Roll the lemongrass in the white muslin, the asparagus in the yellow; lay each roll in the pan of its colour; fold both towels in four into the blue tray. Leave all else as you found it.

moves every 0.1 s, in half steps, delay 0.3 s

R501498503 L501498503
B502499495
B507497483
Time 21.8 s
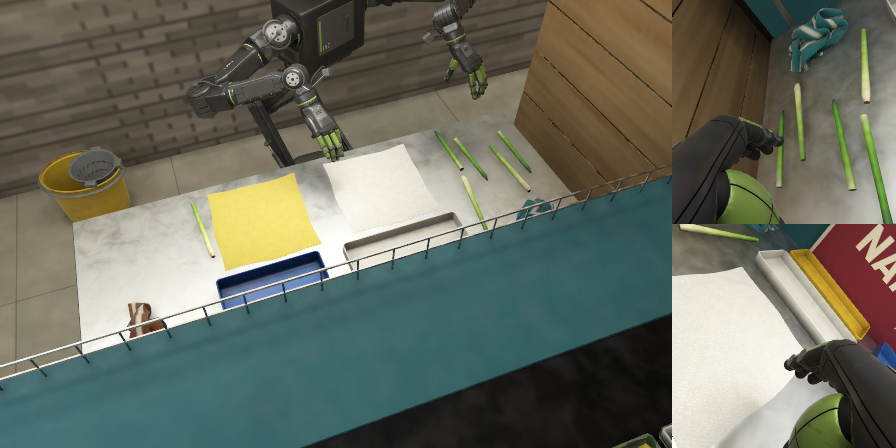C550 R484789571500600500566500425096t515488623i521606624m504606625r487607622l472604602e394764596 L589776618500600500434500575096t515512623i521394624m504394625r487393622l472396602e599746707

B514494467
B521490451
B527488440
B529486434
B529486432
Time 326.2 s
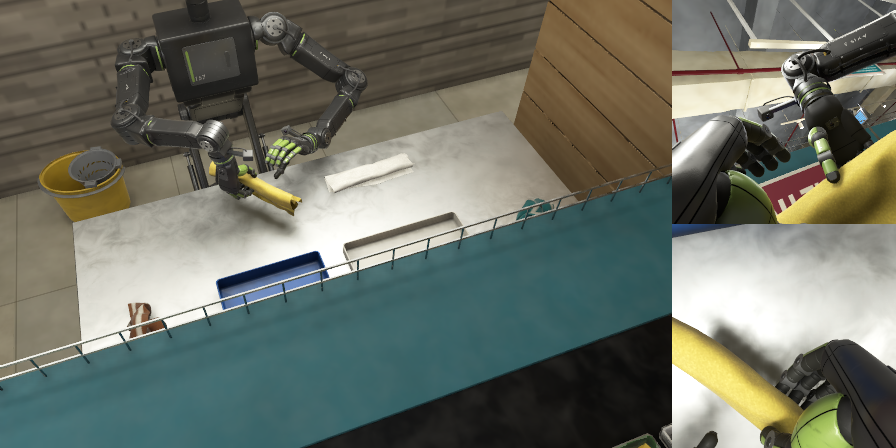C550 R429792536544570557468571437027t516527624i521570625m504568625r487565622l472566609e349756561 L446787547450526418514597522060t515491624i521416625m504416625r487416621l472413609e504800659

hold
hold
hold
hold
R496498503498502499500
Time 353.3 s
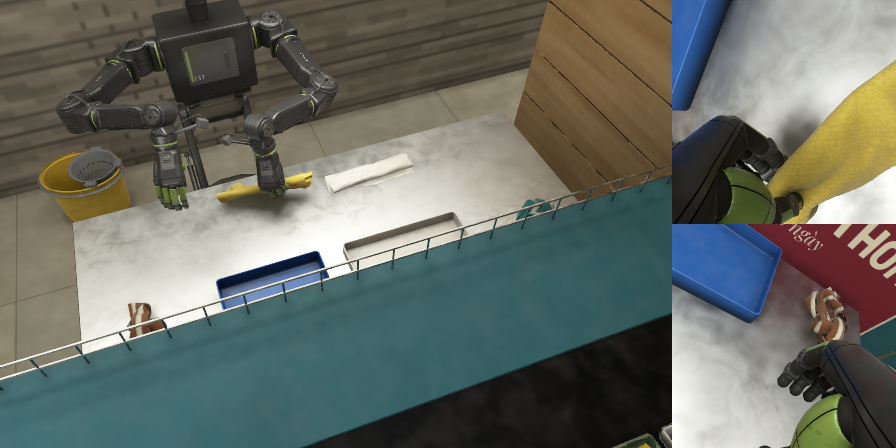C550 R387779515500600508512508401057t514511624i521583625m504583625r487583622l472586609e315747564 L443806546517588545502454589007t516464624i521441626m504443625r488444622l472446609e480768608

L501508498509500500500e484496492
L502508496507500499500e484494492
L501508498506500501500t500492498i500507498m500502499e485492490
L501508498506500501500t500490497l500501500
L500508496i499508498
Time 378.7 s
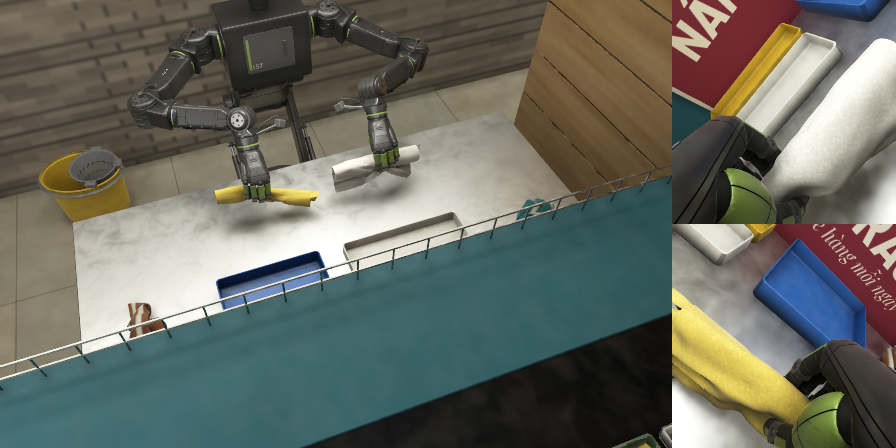C550 R437800532495600498532500405013t516534624i521562625m504561625r487558622l473559610e357757578 L522797556511599496488505599014t516468624i521439626m504440624r487443622l472442609e553765647

B510500500
B510500500
B510500500
B510500500
B509500500
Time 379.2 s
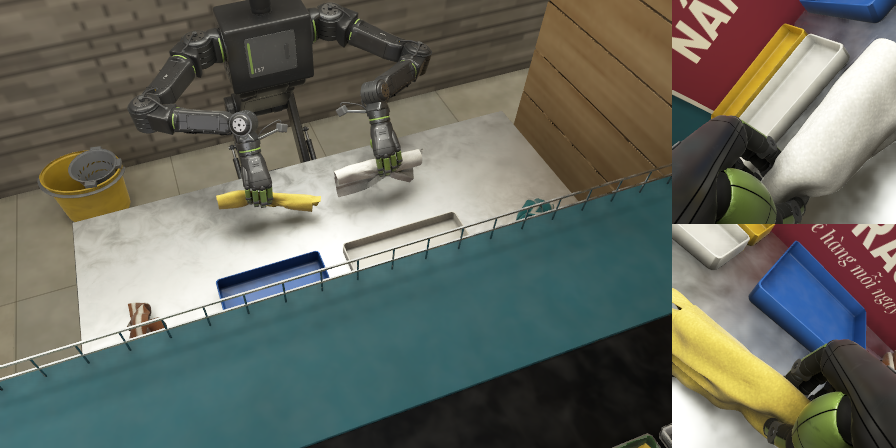C550 R439800527495600498532500405013t516534624i521562625m504561625r487558622l473559610e359757572 L524797551511599496488505599014t516468624i521439626m504440624r487443622l472442609e555765641

B508500500
B507500500
B506500500
B505500500
B503500500
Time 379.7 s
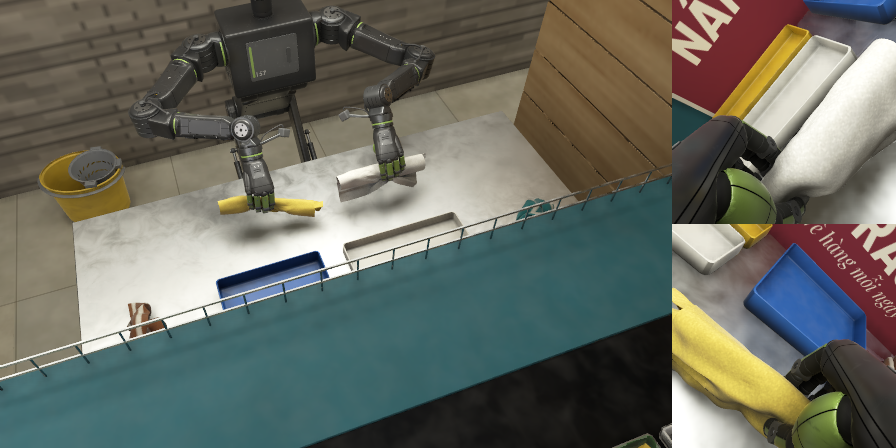C550 R440800523495600498532500405013t516534624i521562625m504561625r487558622l473559610e360757568 L525797546511599496488505599014t516468624i521439626m504440624r487443622l472442609e556765638

hold
B501500500
B502500500
R499498502 B504500500
B506500500
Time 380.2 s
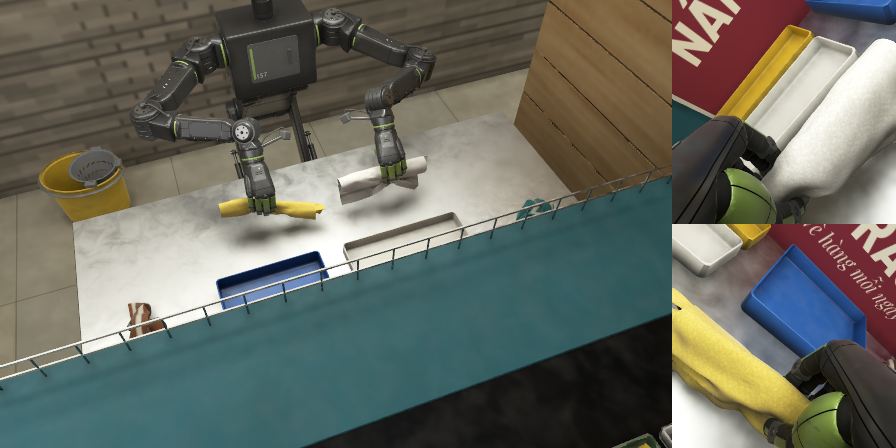C550 R441800521495600498532500405013t516534624i521562625m504561625r487558622l473559610e360757566 L526797544511599496488505599014t516468624i521439626m504440624r487443622l472442609e557765636

B507500500
B508500499
B509500499
B510500500
B510500500
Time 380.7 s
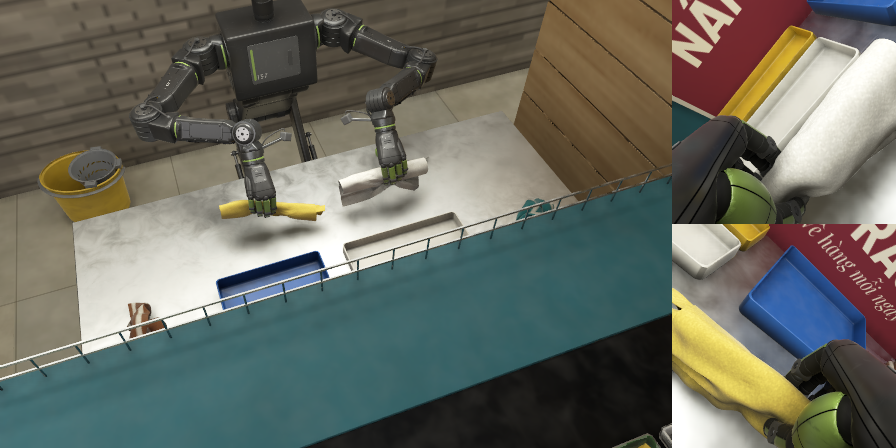C550 R441800519495600498532500405013t516534624i521562625m504561625r487558622l473559610e361757564 L527797542511599496488505599014t516468624i521439626m504440624r487443622l472442609e558765633

B510500500
B510500500
B509500500
B509500500
B508500500
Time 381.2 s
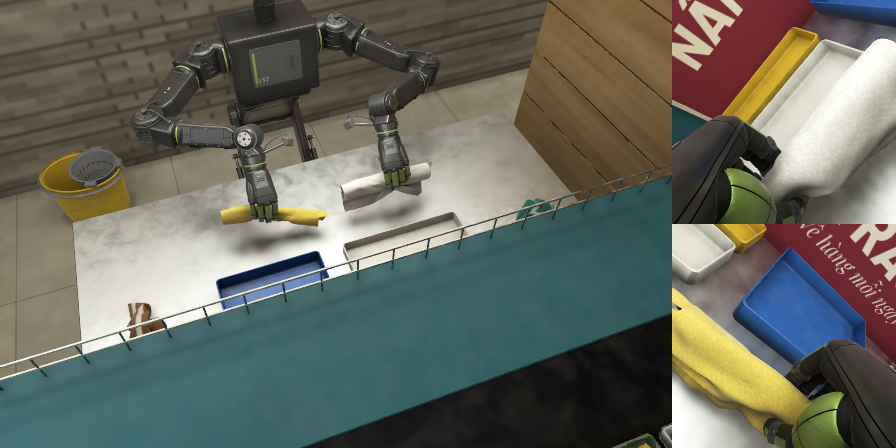C550 R443800513495600498532500405013t516534624i521562625m504561625r487558622l473559610e363757558 L528797536511599496488505599014t516468624i521439626m504440624r487443622l472442609e560765627

B507500500
B505500500
B504500500
hold
hold
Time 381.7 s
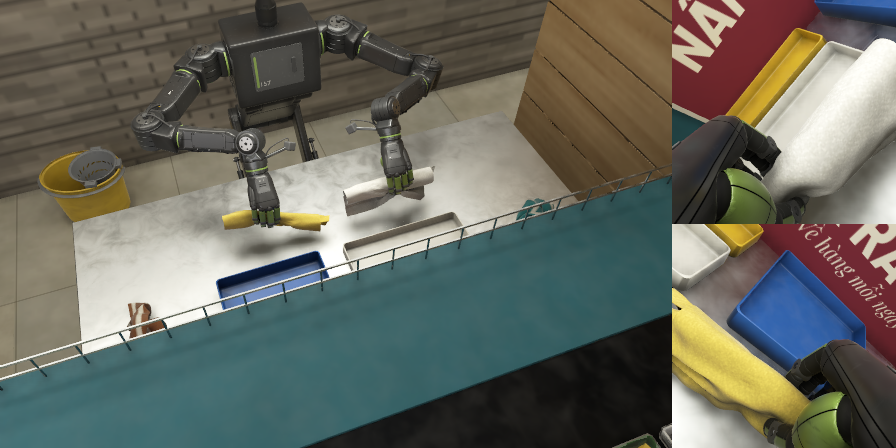C550 R444800509495600498532500405013t516534624i521562625m504561625r487558622l473559610e364757555 L530797533511599496488505599014t516468624i521439626m504440624r487443622l472442609e561765624

hold
hold
hold
hold
hold
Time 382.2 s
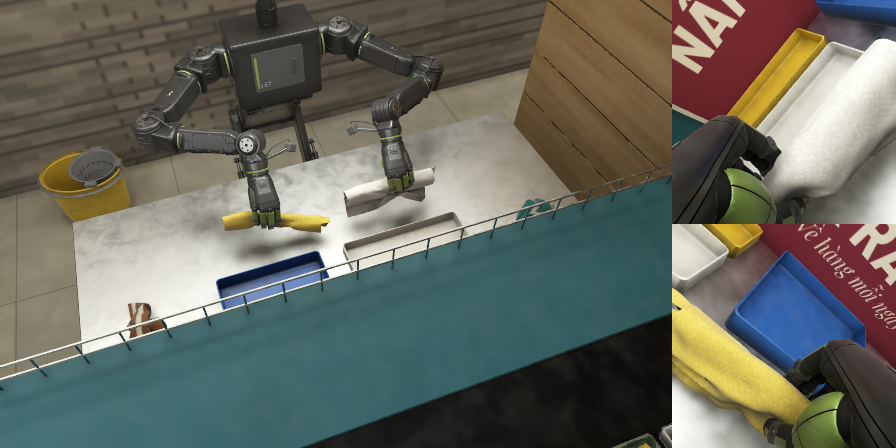C550 R445800508495600498532500405013t516534624i521562625m504561625r487558622l473559610e364757554 L530797532511599496488505599014t516468624i521439626m504440624r487443622l472442609e561765623

hold
hold
hold
hold
hold
hold
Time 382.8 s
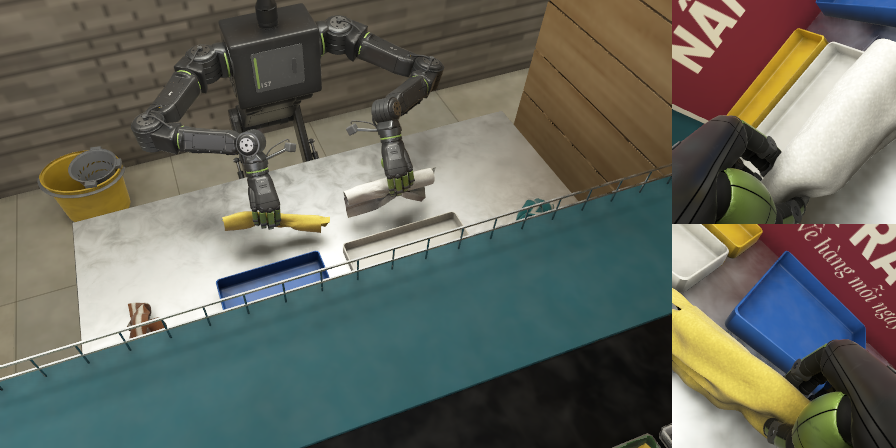C550 R445800508495600498532500405013t516534624i521562625m504561625r487558622l473559610e365757554 L530797532511599496488505599014t516468624i521439626m504440624r487443622l472442609e561765623

hold
hold
hold
hold
hold
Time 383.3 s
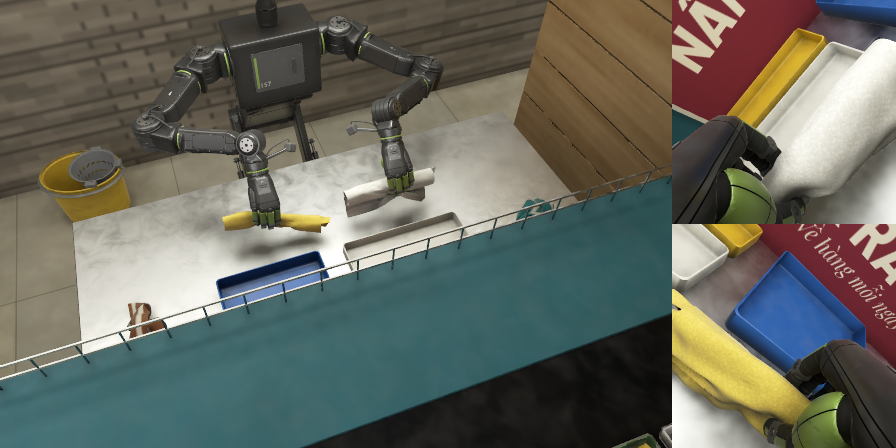C550 R445800508495600498532500405013t516534624i521562625m504561625r487558622l473559610e365757554 L530797532511599496488505599014t516468624i521439626m504440624r487443622l472442609e561765623

hold
hold
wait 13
L502494492498500499500
L507490479
L512486468496500500500
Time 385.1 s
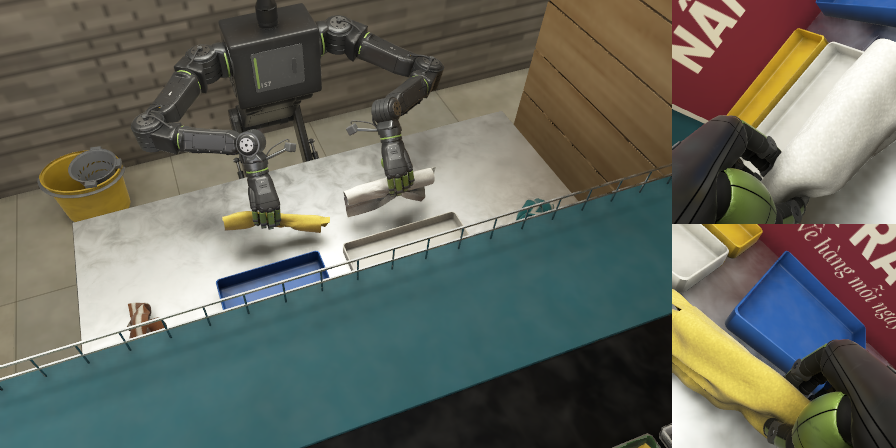C550 R445800508495600498532500405013t516534624i521562625m504561625r487558622l473559610e365757554 L530797532511599496488505599014t516468624i521439626m504440624r487443622l472442609e561765623

L515484458494500499500
L517482450492500498500
L519482447491500500500
L520486445491500500500
L520490445489500499500
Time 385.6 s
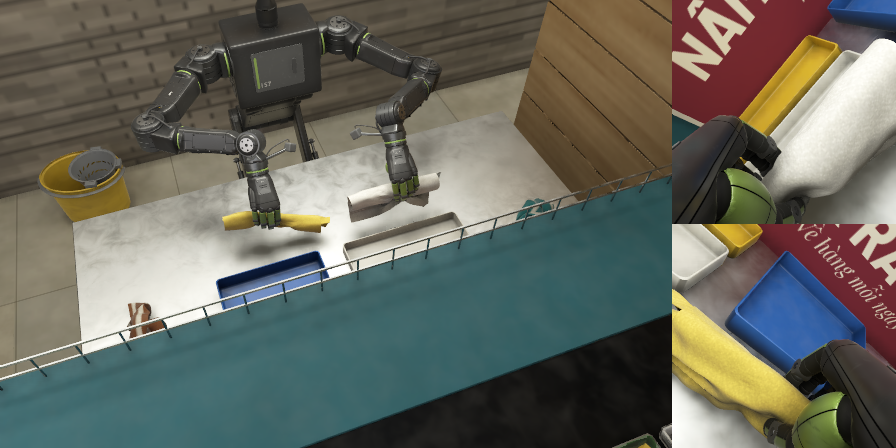C550 R445800508495600498532500405013t516534624i521562625m504561625r487558622l473559610e365757554 L533795523512599493488509599014t516468624i521439626m504440624r487443622l472442609e559765619

L518494444490500497500
L520498445490500497500
L519500442488500498500
L521504443488500498500
L519508447489500499500
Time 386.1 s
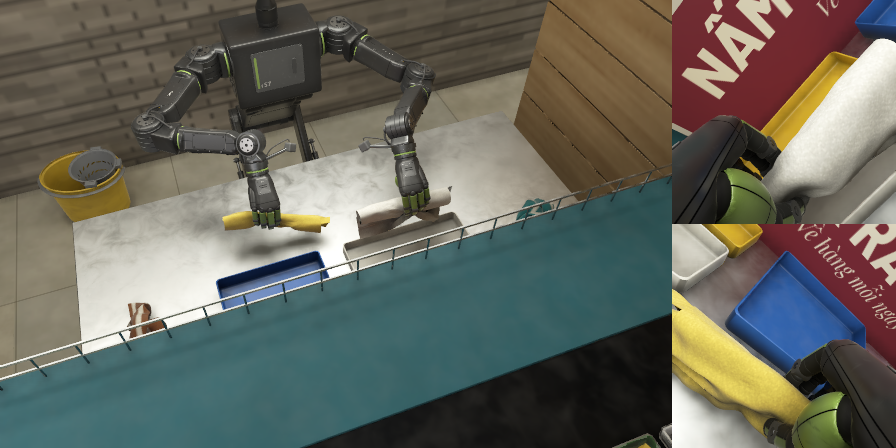C550 R445800508495600498532500405013t516534624i521562625m504561625r487558622l473559610e365757554 L538792507512598485488516598014t516468624i521439626m504440624r487443622l472442609e553764612

L517512450491500500500
L512520464496500500500
L507528479503500499500
L503534495507500499500
L498534504509500500500
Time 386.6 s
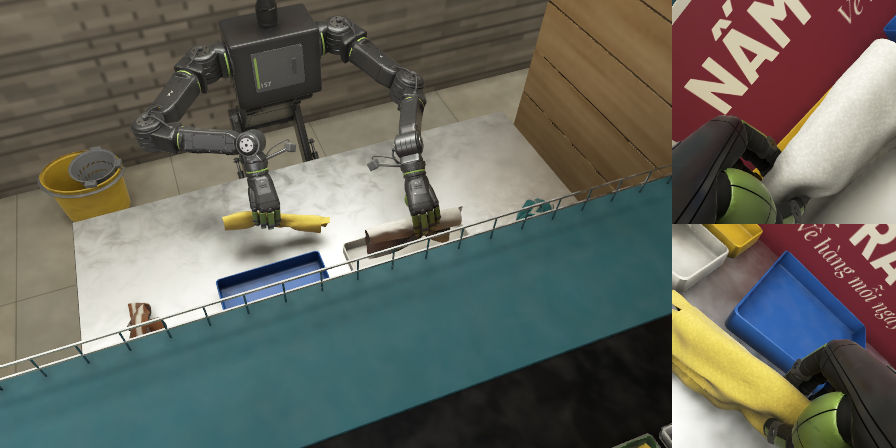C550 R445800508495600498532500405013t516534624i521562625m504561625r487558622l473559610e364757554 L544795492513596477489525596014t516468624i521439626m504440624r487443622l472442609e544764603

L497530510508500502500
L495528513508500502500
L495526518511500501500
L494524520511500501500
L494522520509500500500
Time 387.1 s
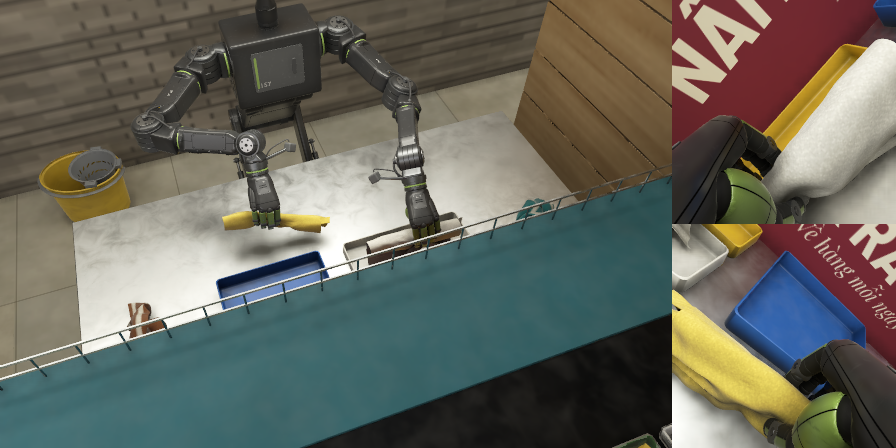C550 R445800508495600498532500405013t516534624i521562625m504561625r487558622l473559610e364757554 L544805491512598484489518598014t516468624i521439626m504440624r487443622l472442609e538766599

L493522519508500502500
L493520517508500502500
L497520514508500502500
L496518512505500503500
L496518512505500503500
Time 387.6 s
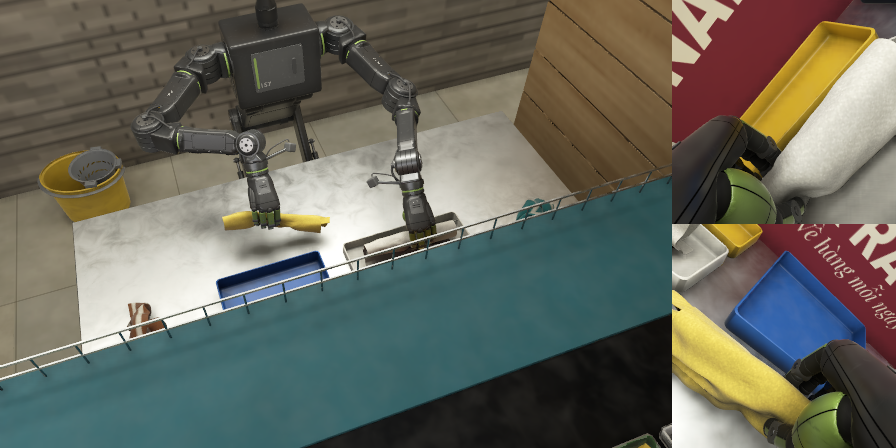C550 R445800508495600498532500405013t516534624i521562625m504561625r487558622l473559610e364757554 L542812495511599492489509599014t516468624i521439626m504440624r487443622l472442609e539768600

L497512510
L498508508502500501500
hold
hold
hold
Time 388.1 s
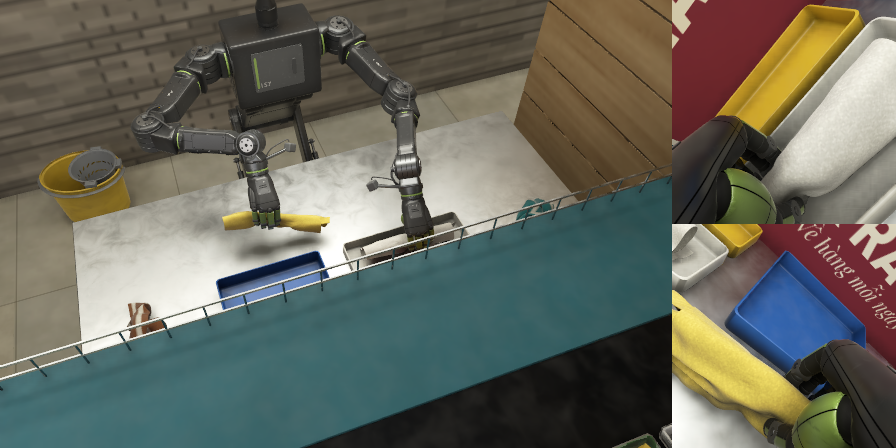C550 R445800508495600498532500405013t516534624i521562625m504561625r487558622l473559610e364757554 L542817497509600497489504599014t516468624i521439626m504440624r487443622l472442609e538770600

hold
hold
hold
L500496504
hold
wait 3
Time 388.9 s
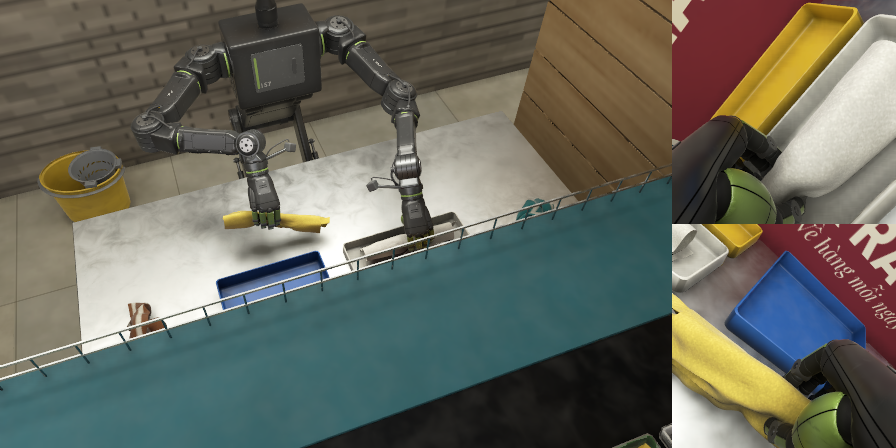C550 R445800508495600498532500405012t516535624i521562625m504561625r487558622l473559610e364757554 L542818498509600497489504599014t516468624i521439626m504440624r487443622l472442609e538770600

hold
hold
hold
hold
hold
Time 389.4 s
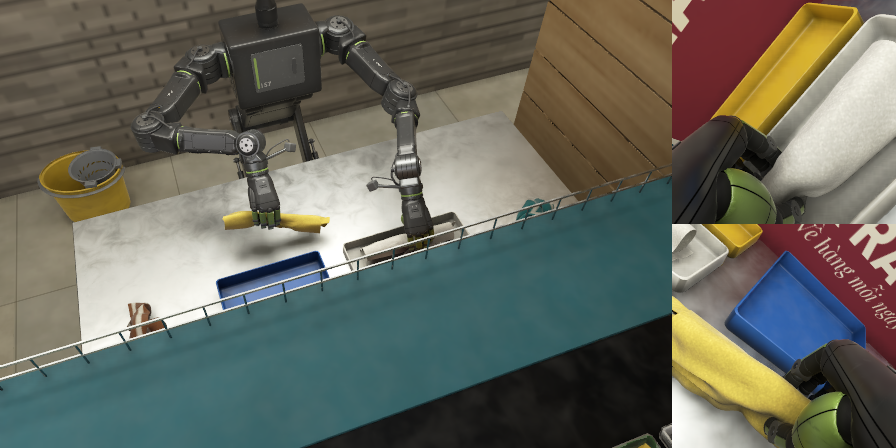C550 R445800508495600498532500405012t516535624i521562625m504561625r487558622l473559610e364757554 L542818498509600497488504599014t516468624i521439626m504440624r487443622l472442609e538770600

hold
L501498503
L501498503500498500500t499495499i500503499m500499501r501498499l500498500
L498498504501498503500t499501500i500498499m500496501r501493499l500493500
L498498504501498503500t499506501i500494500m500492501r500489499l500490500
L500498504499496502500t499508500i500492500m500492500r500491500l500490500
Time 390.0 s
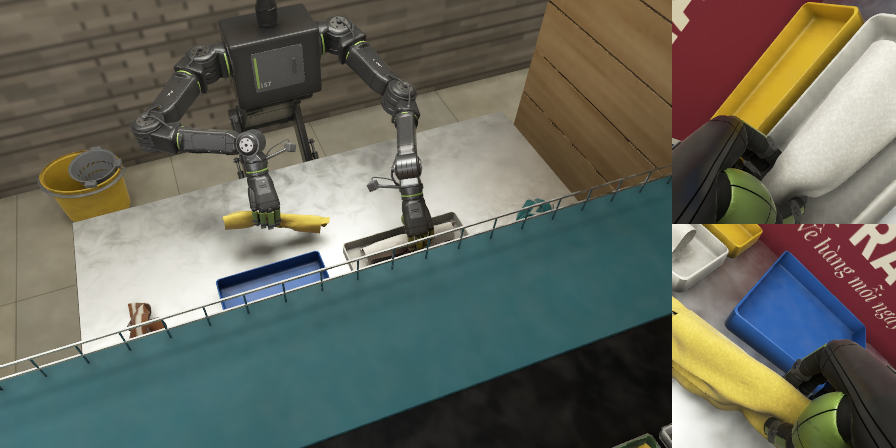C550 R445800508495600498532500405012t516535624i521562625m504561625r487558622l473559610e364757554 L542818498509600497488504599014t516468624i521438626m504440624r487443622l472441610e538770600

L500498504499496502500t499507500r500494500
L499500506499498502500t500507500i500494500m500494500r500494500l501493500
L498500504499498502500r500495500
L500498504499496502500t500505500i500495500m500494500r500493500l500493500
L500498504500496504500t500504500i500496500m500495500
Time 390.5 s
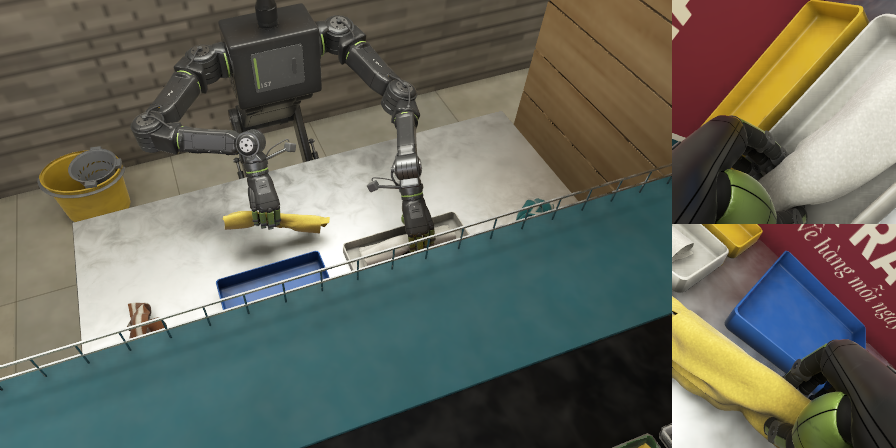C550 R445800508495600498532500405012t516535624i521562625m504561625r487558622l473559610e364757554 L542818498507600498485503599031t515477624i521430626m504431625r488431622l472429610e538770600

Lt500505500i500494500m500494500r500494500l500494500
L500498504499498502500t500504500
L498494504499496502500t500505500i500495500m500496500r500495500l500495499
L500488504
L500474504m500498500l500498500
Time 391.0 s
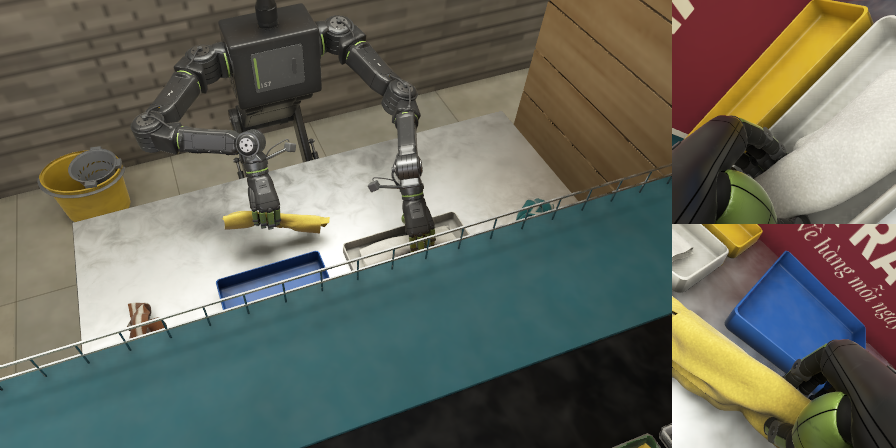C550 R445800508495600498532500405012t516535624i521562625m504561625r487558622l473559610e364757554 L542818498505600498483503598048t515484624i521422626m504422625r487421622l472419610e539770600

L500462504
L500454504
L500454509
L501454523497498501500
L502452539496496500500e540500532
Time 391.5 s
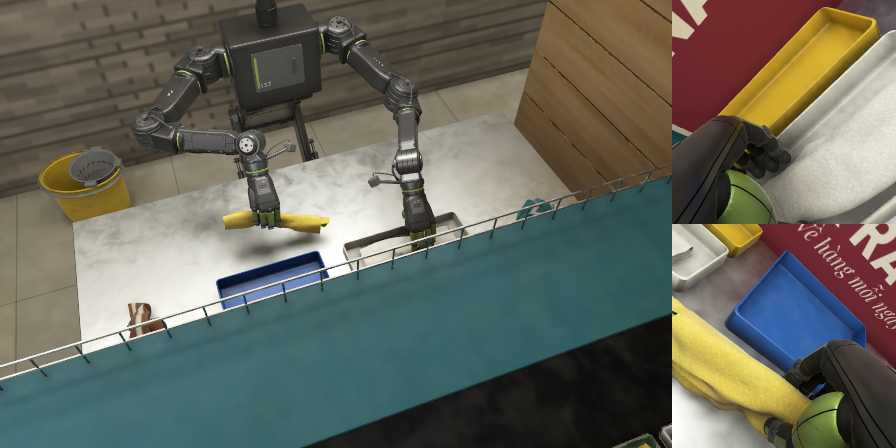C550 R445800508495600498532500405012t516535624i521562625m504561625r487558622l473559610e364757554 L542813499504600497481503598055t515488624i521418626m504418625r487418622l472415609e540768601

L504458556496496500500e551506549
L507464569493494501500
L508468576493494501500
L505468577493494501500
L504470574493494501500
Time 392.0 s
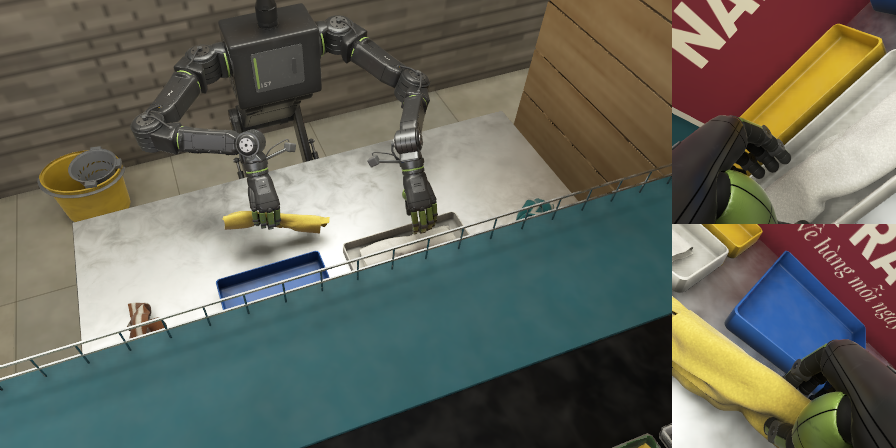C550 R445800508495600498532500405012t516535624i521562625m504561625r487558622l473559610e364757554 L543801510505600493478508597055t515488624i521418626m504418625r487418622l472415609e552766611

L506470575493494501500
L506470575493494501500
L505468573493494501500
L505470568494494499500
L504474561494496499500
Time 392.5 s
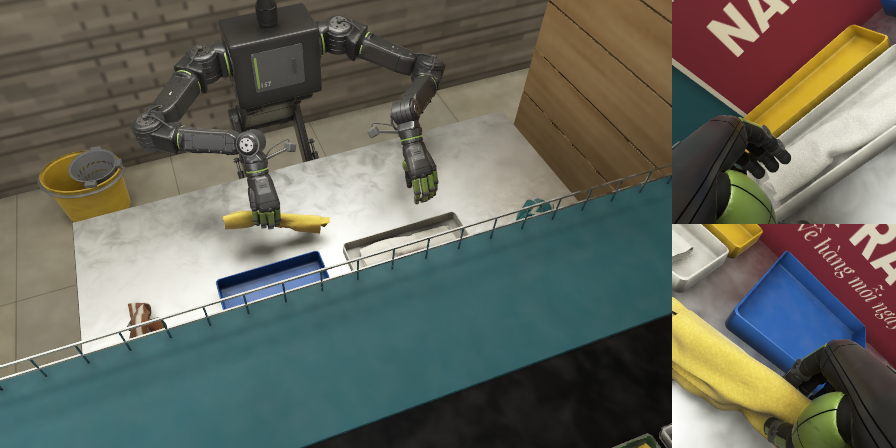C550 R445800508495600498532500405012t516535624i521562625m504561625r487558622l473559610e364757554 L544793528505599486473515595055t515488624i521418626m504418625r487418622l472415609e563766626

L504480549496496500500
L501484537
L499490520
L498496508500500500500
L499498502
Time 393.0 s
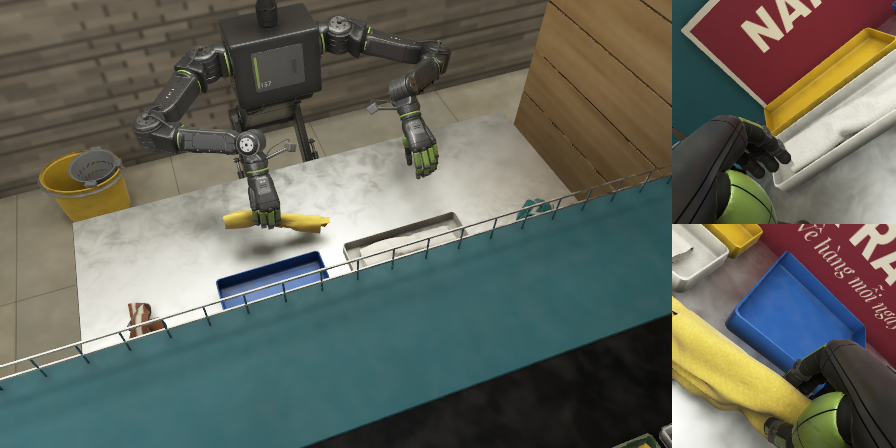C550 R445800509495600498532500405012t516535624i521562625m504561625r487558622l473559610e365757554 L546787543506598480468521593055t515488624i521418626m504418625r487418622l472415609e570764641

hold
hold
hold
R512494499498498499500 L490496511500498500500
R527492496498496499500 L480494521500496500500
R546488495498494499500 L472490533498494499500
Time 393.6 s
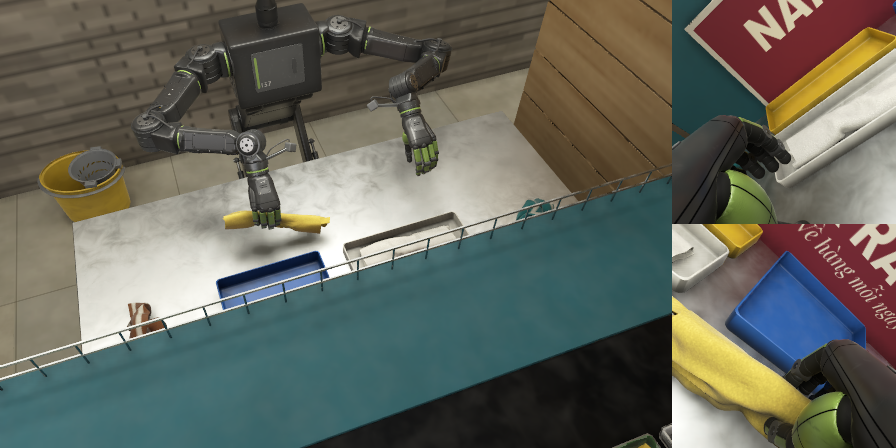C550 R445800508495600498532500405012t516535624i521562625m504561625r487558622l473559610e365757554 L546786545506598481468520593055t515488624i521418626m504418625r487418622l472415609e570764643

R559484490496492498500 L464490542498492499500
R566482490496492498500 L457488548500490500500
R566482490496492498500 L457488548501490498500
R566482490495492497500 L455488547501490498500
R566484490495492497500 L455488547502492501500
